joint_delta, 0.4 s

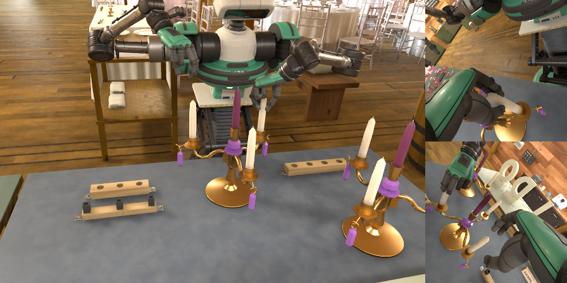R joints 116 96 -67 133 109 -73 11, 377 -252 389, 14 9 -99, 83 53 17, 50, tips 15 14 125, 24 79 126, 6 79 125, -10 40 66, -21 39 59. L joints 100 29 -76 90 128 -88 -69, 423 -2 280, -2 -6 -100, 68 73 -6, 11, tips 16 -32 124, 26 -59 126, 6 -57 125, -10 -43 56, -22 -42 51. Torso joints 207. Base. Camera 1386 -409 716, -85 21 -49, 22 97 4

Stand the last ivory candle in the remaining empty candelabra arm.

R500500500500500500500501t500500500i500499500m500499500l500500499 L500500500500500500499510t500506500i500493500m501493500r500501501l501501501 B500500500
